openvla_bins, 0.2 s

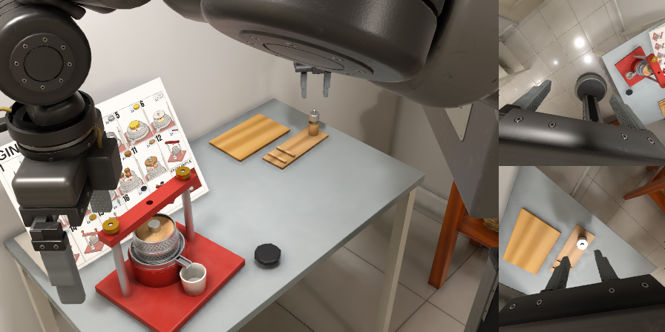R 172 -195 1500, 3 80 60, 100 -6 3, 46. L -157 74 550, 2 79 61, 1 -61 79, 110. Base. Camera 909, -2 -79 -61

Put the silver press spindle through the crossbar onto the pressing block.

130 135 135 128 128 128 107 128 128 128 128 128 128 255 128 128 128
